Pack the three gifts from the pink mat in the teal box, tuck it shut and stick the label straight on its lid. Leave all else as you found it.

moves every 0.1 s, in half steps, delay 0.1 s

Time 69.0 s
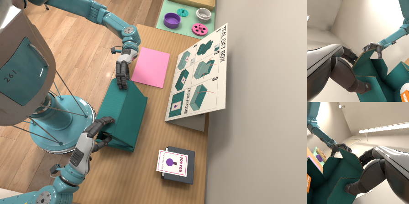C565 R478631281561549563505419558065t515507624i521587625m504587625e383644224 L488631324512554417519581556066t515494624i521413625m504413625e444638429

R475532504492492474500 L474530505497508473500t500498501
R475534504485492475500 L474532505505508473500
R475534504478494478500 L473534507512506472500i500500501
R473534503472500481500t500501500 L474534508519500472500
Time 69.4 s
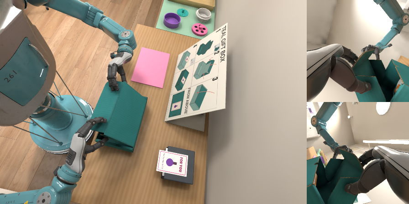C565 R473637281566541563487424564065t515507624i521588625m504587625e378648228 L482637325519550416538575553066t515493624i521412625m504413625e438642429

R473536503468504483500 L474536508523496472500
R474536501468504483500t501500500 L476536509523494472500
R479538497470506484500t500499500 L481540512521494473500t500501500i500502500e492478533
R482540494475504483500 L486540512514496476500
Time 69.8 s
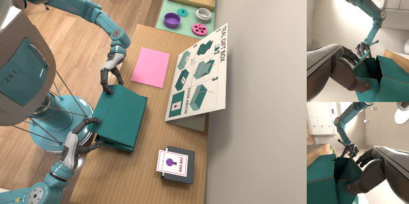C565 R467645282572545552479442579065t515508624i521588625m504587625e372647226 L477645327532557424551557564065t515492625i521411626m504412625e436639435

R487538495482502483500 L490538513509500477500
R493530496489500487500 L495530509505502484500
R498516499i500499500 L501516503i500502499
R504492500504498505500 L505492496499500506500m500503500
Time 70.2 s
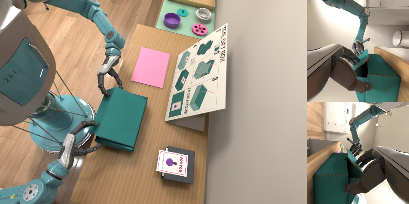C565 R464652280579543545475457586066t515507624i521588625m504587625e366647226 L475652330541557429559543568067t515493625i521412626m504411625e433639439

R510470503512498514500 L507472492495500516500i500500499
R513460501519498518500 L514460492490502524500i500499501
R517460498524496519500 L518460492486504527500i500499501
R521462496528494519500 L520464493482504527500
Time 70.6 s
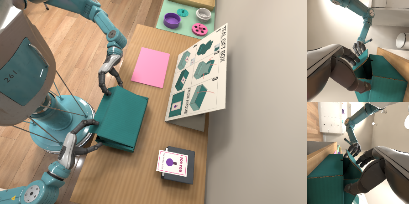C565 R466648281575545549477448583065t515507624i521587625m504587625e369646225 L477648329535558426555551566065t515493625i521413625m504413625e435639437

R521466496529494517500 L521468496480504526500
R520470493527498514500 L520472498482504527500m500499501
R520474493524500514500 L522474499484502523500i500500499m500499500
R518476492521502515500 L521476501487498522500
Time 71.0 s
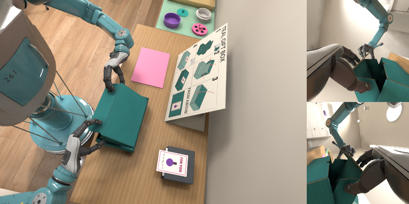C565 R470640280567543560482430569065t515507624i521587625m504587625e376647226 L480641327522553418545569557066t515493625i521413626m504413625e437641432

R516480493517502515500e512502507 L519478500490496522500e506498494
R515480495511504516500e511498502 L517478498495496520500
R516480496507506516500 L517480498500494516500
R511486497504504509500 L510488499501496510500i500500501
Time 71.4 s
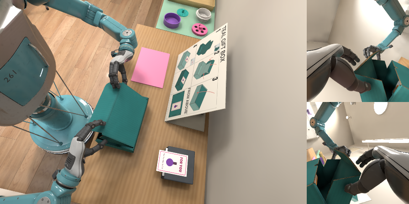C565 R473636279563542565492420560065t515507624i521587625m504587625e379647227 L484635327515550415532579552066t515493625i521413625m504413625e439641430

R504494500502502504500 L503496499
hold
hold
R510488487490500508500t500503500i500497500m500497500 L501476510513492510500t500499500i500501500m500503500
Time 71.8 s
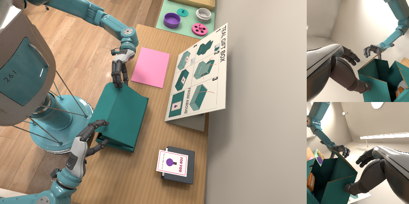C565 R475634279562544565497419558065t515507624i521587625m504587625e380646226 L486634327514551415527580553066t515493625i521413626m504413625e440640430

R523476476483498518500t500508500i500491500m500492500 L500454519524484519500t500493500i500507500m500508500
R537478480478498522500t500512500i500488500m500488500 L497448517526478522500t500490500i500510500m500512500
R547494491479498525500t500511500i500488500m500488500 L494458506524476523500t500490500i500510500m500506500
R544504500481500521500t500510500i500488500m500488500 L492474490516478516500t500497500i500505500m500505500
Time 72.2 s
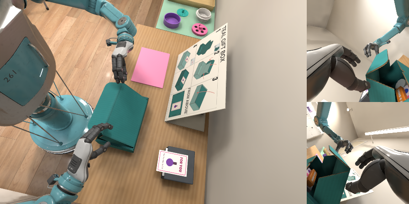C565 R479631275557556560504425566051t515514625i521579625m504580625e386638220 L486627330516564425513574566054t515488625i521419626m504420625e444628439

R535510507485500514500t500509500i500495500m500495500 L490488478507482511500t500497500i500504500m500503500e522438513
R529512510488500512500t500503500i500495500m500495500 L486496473504484509500t500499499i500503499m500501500e521450503
R531514511488498512500t500503500m500497500 L484496472505484508500t500500499i500502500m500501500e519466495
R532514512488498512500t500504499i500496500 L482496468505484508500t500497500i500503500m500501500
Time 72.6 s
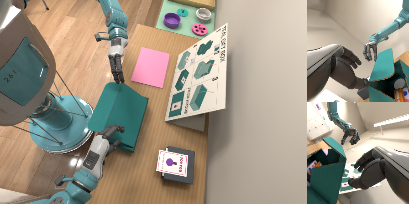C565 R487633276548570553513435574030t516524625i521569625m504570625e396632219 L484624327520572433496569572043t515483625i521425626m504425625e449614442

R536516514487500513500t500501500i500499500 L480496463504482509500t501489499i500507499m500504499
R538516515487500513500t500504499i500497499m500498499 L484496460504478509500t500500501i500500499m500501500
R542518515484498516500t501511497i500492498m500496499 L484496456504474509500t500501500i500497500m500499500
R551524521482498519500t499500500i500501500m500500501 L480496447507468511500
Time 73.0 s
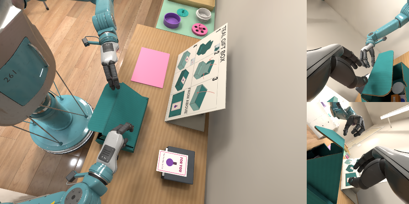C565 R494637279540579547518443580025t516526624i521566625m504567625e406628222 L480623319524575439482565574033t515477624i521430625m504427625e451619436

R553530524481500521500t499497501m500501501 L477498445506464510500
R550534525482500519500 L477500452503460506500
R540536526484500516500 L478504462499458502500
R529540526487500511500 L481510473495456497500e487552409
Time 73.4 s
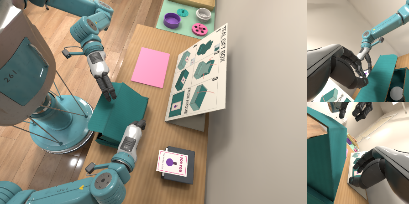C565 R505644283527589537524457587024t515527624i521566625m504567626e420622231 L475623309532579448460561568040t515480624i521426625m504425625e454633416

R519542527490500508500 L483514478494454494500e476550414
R511542525494500506500 L485516482495454492500e473542417
R506540525495500504500 L485516482494454490500e475530420
R505544524495500504500 L485518482494454490500e472524421
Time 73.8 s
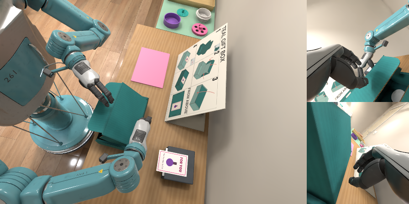C565 R509652288520593530527465590024t515527624i521567625m504567626e427621238 L473626304550576459442565549040t515480624i521426625m504425625e449643397

R504532521496500502500 L488514486495464492500e475518436
R501516510 L492506493498482496500
hold
hold
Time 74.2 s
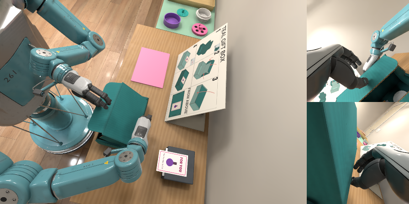C565 R509659292518594528527468591025t515527624i521567625m504567626e428623242 L470628302562572470435569531040t515480624i521426625m504425625e445647385

hold
R498500499 L503504499
R496500500 L505510499501500498500
R495500501 L504514500497500494500
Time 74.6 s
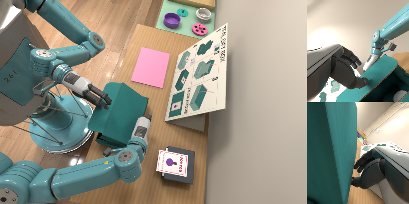C565 R509659292518594528527468591025t515527624i521567625m504567626e428623242 L471628302562572470435569531040t515480624i521426625m504425625e445647385

R495500501 L502514501492500486500
L502514501489500480500t500501500
R499500502 L502518501489500475500
L503520502489500475500
